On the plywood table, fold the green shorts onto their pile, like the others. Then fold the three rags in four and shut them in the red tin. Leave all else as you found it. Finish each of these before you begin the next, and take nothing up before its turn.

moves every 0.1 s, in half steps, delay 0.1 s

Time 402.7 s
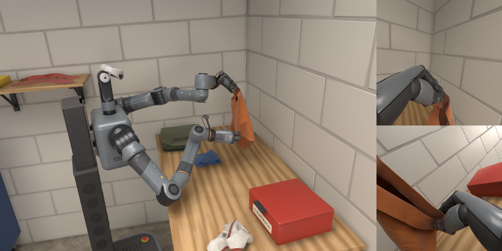C522 R553659601567529568571500430000t516538624i524554625m506552627r487548621e466686516 L553599614577562517492535407000t514458624i523455623m506447626r487452621e454612642

hold
hold
hold
R501504508500502500500t507541477i498476488
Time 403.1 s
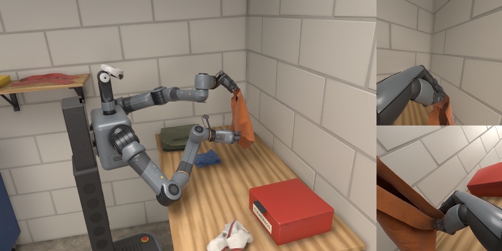C522 R553659601567529568571500430000t516538624i524554625m506552627r487548621e466686516 L553599614577562517492535407000t514458624i523455623m506447626r487452621e454612642

R502508518502506500500t504528487i499486493m500492494r499506500
R505512522502510498500t502505496i500502498m500505497r499511500
R505510522502510498500t501492499i501511499m500511498r499515500
R502506512t501489500i501511500m500512499r499509500
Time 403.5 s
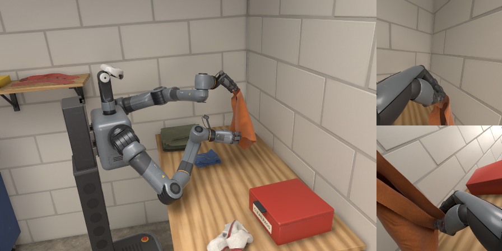C522 R554661605571528564567500426003t516538622i524557624m506557625r486557621e468687521 L553599614577562517492535407000t514458624i523455623m506447626r487452621e454612642

Rt501488501i501511501m500510500r499508500
R498500500t500494501i500504501m500504500
Rt500499500i500501500
Ri500498500m500499500
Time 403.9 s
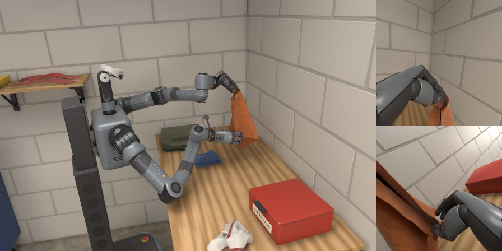C522 R554661605572528564567500425023t517527624i525566625m506566625r486565621e468688522 L553599614577562517492535407000t514458624i523455623m506447626r487452621e454612642

Rm500499500
Ri500499500
hold
hold
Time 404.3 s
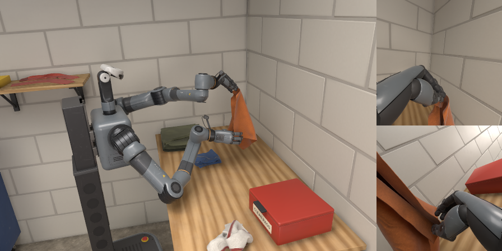C522 R554661605572528564567500426021t517528623i525565625m506565625r486565621e468688522 L553599614577562517492535407000t514458624i523455623m506447626r487452621e454612642

hold
hold
hold
hold
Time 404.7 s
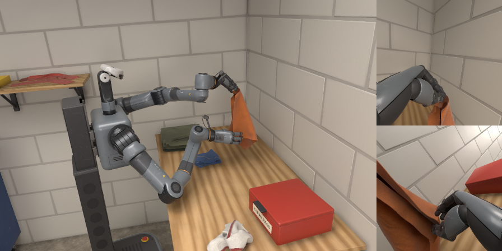C522 R554661605572528564567500426021t517528623i525565625m506565625r486565621e468688522 L553599614577562517492535407000t514458624i523455623m506447626r487452621e454612642

hold
hold
hold
hold
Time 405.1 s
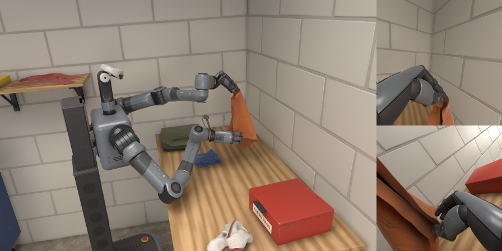C522 R554661605572528564567500426021t517528623i525565625m506565625r486565621e468688522 L553599614577562517492535407000t514458624i523455623m506447626r487452621e454612642

hold
hold
hold
hold
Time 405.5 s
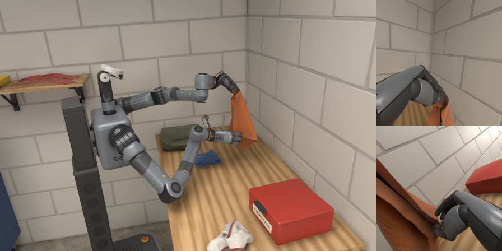C522 R554661605572528564567500426021t517528623i525565625m506565625r486565621e468688522 L553599614577562517492535407000t514458624i523455623m506447626r487452621e454612642

hold
hold
R498500498500498500500t500499500i500501500m500501500r500501500
R490498487500488500500t500497500i500503500m500503500r500503500
R483498476500478500500
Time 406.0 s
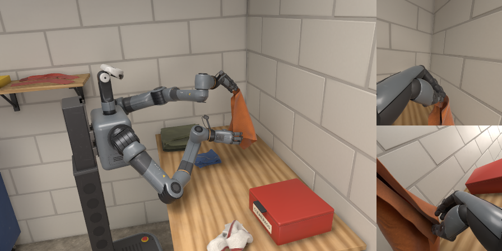C522 R554661605570528566568500427021t517528623i525565625m506566625r486566621e467687520 L553599615577562517492535407000t514458624i523455623m506447626r487452621e454612642

R486498474500472500500e477484431
R495498476500470498500e481476432
R501498480502470498500e482474440
R504498481502470500500
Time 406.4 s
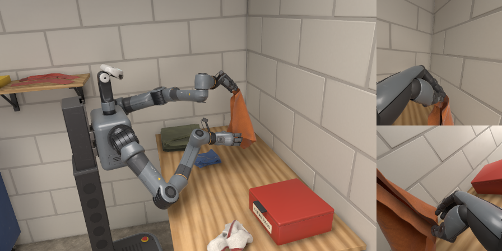C522 R551661600556527578582500442026t517525623i525568625m506568625r486568621e462683506 L553599614577562517492535407000t514458624i523455623m506447626r487452621e454612642

R504498481500472500500
R502498482500474498500
R500500488502484498500
R499500496502494500500
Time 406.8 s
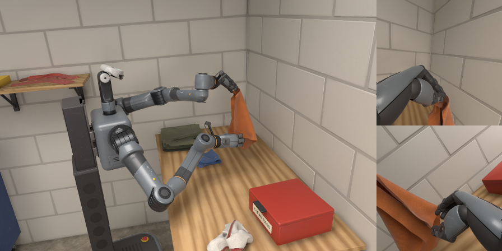C522 R551660597539526588591500460026t517525623i525568625m506568625r486568621e459678497 L553599614577562517492535407000t514458624i523455623m506447626r487452621e454612642

R500500500
hold
hold
hold
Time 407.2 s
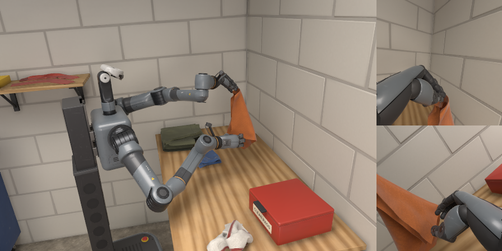C522 R551660596538526589592500461026t517525623i525568625m506568625r486568621e459678497 L553599615577562517492535407000t514458624i523455623m506447626r487452621e454612642

hold
hold
hold
hold
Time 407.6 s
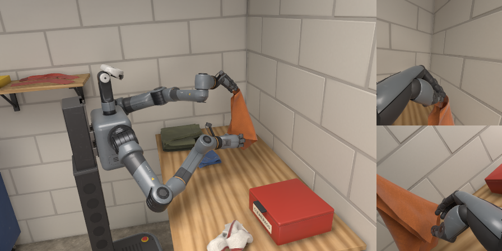C522 R551660596538526589592500461026t517525623i525568625m506568625r486568621e459678497 L553599614577562517492535407000t514458624i523455623m506447626r487452621e454612642

hold
hold
hold
hold
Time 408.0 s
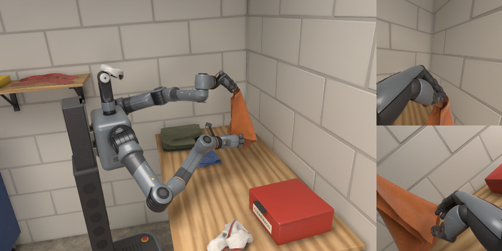C522 R551660596538526589592500461026t517525623i525568625m506568625r486568621e459678497 L553599614577562517492535407000t514458624i523455623m506447626r487452621e454612642

hold
hold
hold
hold
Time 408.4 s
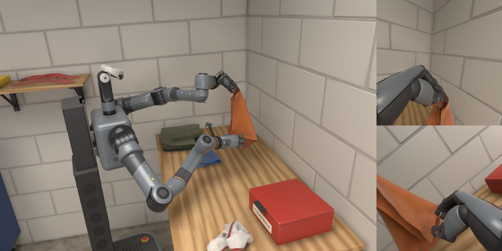C522 R551660596538526589592500461026t517525623i525568625m506568625r486568621e459678497 L553599614577562517492535407000t514458624i523455623m506447626r487452621e454612642

hold
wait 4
R489480506504510497500
R479458511509518495500e502526530
R474446514513522492500e505530538
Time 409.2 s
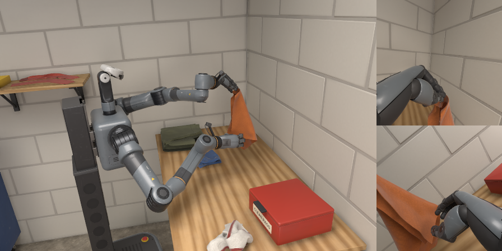C522 R550658597543523587590500456026t517525623i525568625m506568625r486568621e459681500 L554599614577562517492535407000t514458624i523455623m506447626r487452621e454612642

R473448512513524492500e510530543
R473450512513524492500e515528548
R478450513511524494500e519522552
R491448519511526492500e531514564
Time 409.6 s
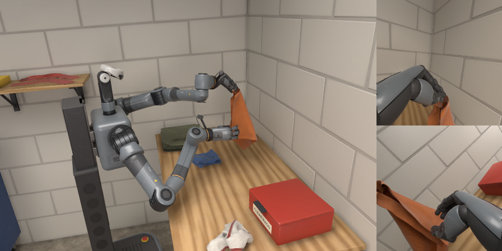C522 R545646599558513580581500441026t517525623i525568625m506568625r486568621e462686510 L553599614577562517492535407000t514458624i523455623m506447626r487452621e454612642

R503450526511524492500
R515468524507516495500
R524486515
R527496506
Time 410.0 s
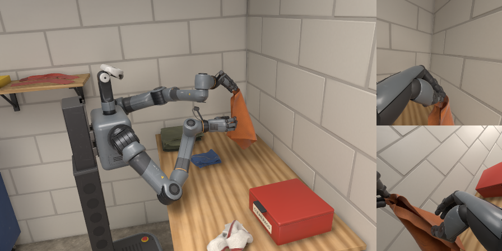C522 R547637604570505571572501430026t517525623i525568625m506568625r486568621e468687521 L553599615577562517492535407000t514458624i523455623m506447626r487452621e454612642

R525500503
R514502502
hold
R500500500
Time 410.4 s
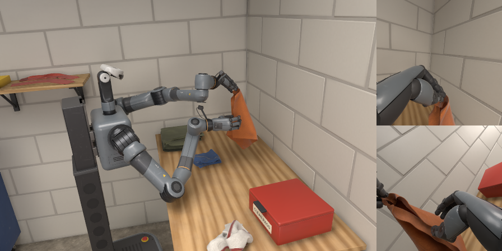C522 R551637604570505572572501430026t517525623i525568625m506568625r486568621e469686522 L553599614577562517492535407000t514458624i523455623m506447626r487452621e454612642

hold
hold
hold
hold
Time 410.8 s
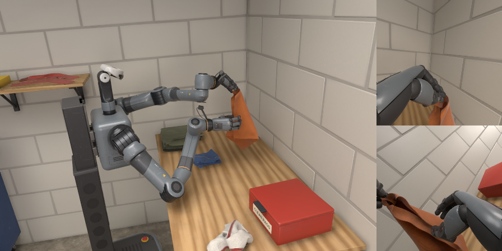C522 R551637604570505572572501430026t517525623i525568625m506568625r486568621e469686522 L553599614577562517492535407000t514458624i523455623m506447626r487452621e454612642

hold
hold
hold
hold
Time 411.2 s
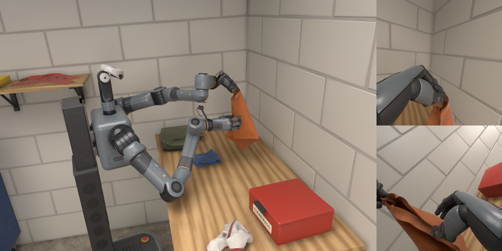C522 R551637604570505572572501430026t517525623i525568625m506568625r486568621e469686522 L553599614577562517492535407000t514458624i523455623m506447626r487452621e454612642

hold
hold
hold
hold
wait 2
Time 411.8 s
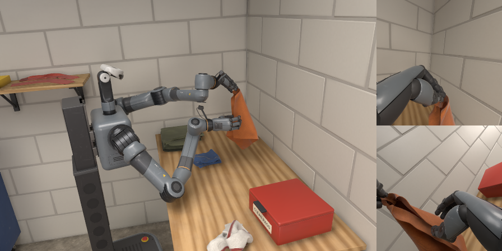C522 R551637604570505572572501430026t517525623i525568625m506568625r486568621e469686522 L553599614577562517492535407000t514458624i523455623m506447626r487452621e454612642

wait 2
R497502508498504500500
R494506517496508503500e513498518
R494514519497510504500
R496522515496512503500
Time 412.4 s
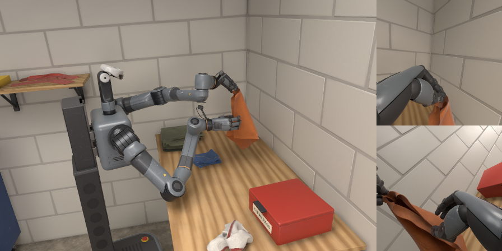C522 R551638606572507569569500428026t517525623i525568625m506568625r486568621e471686525 L553599614577562517492535407000t514458624i523455623m506447626r487452621e454612642

R496530513496512503500
R495530511497512504500
R497532508497512506500
R499532508495510507500e500504514
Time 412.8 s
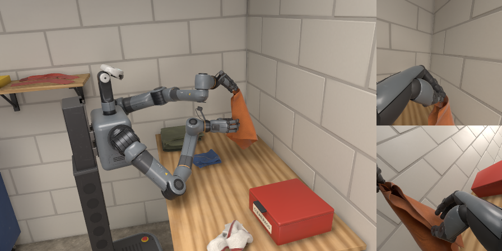C522 R550645609578511562562500422026t517525623i525568625m506568625r486568621e470688530 L553599614577562517492535407000t514458624i523455623m506447626r487452621e454612642

R501534508495510507500e500502512
R499534506495510507500e498504514
R499536506495510507500e496506517
R499536506497510506500e496506517
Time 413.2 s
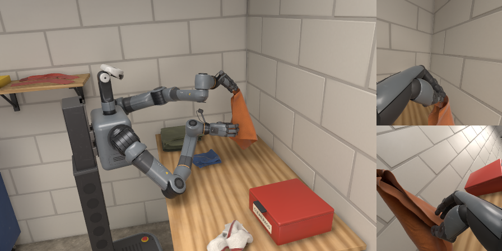C522 R550652610582517555556500417026t517525623i525568625m506568625r486568621e470689533 L553599614577562517492535407000t514458624i523455623m506447626r487452621e454612642

R499536506497510506500
R499532506495510507500
R500520502
hold
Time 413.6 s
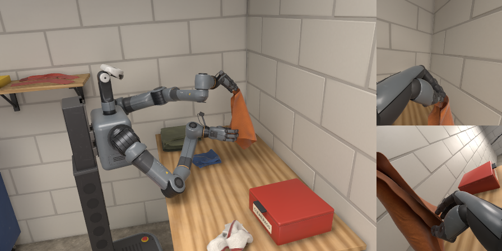C522 R550660611584523549550500413026t517525623i525568625m506568625r486568621e469690537 L553599614577562517492535407000t514458624i523455623m506447626r487452621e454612642

R500502500
R498500500
hold
hold
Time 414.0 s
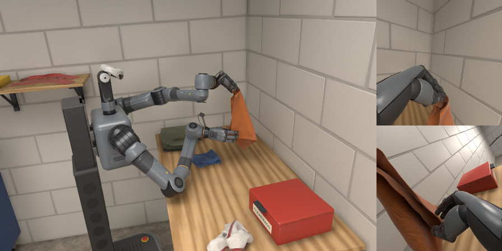C522 R550660611584523549550500413026t517525623i525568625m506568625r486568621e469690536 L553599614577562517492535407000t514458624i523455623m506447626r487452621e454612642

hold
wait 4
R498500502t500504500i500496500m500497500r500497500
R497502506t500505500i499494500m500495500r500495500
R497502508m500495500
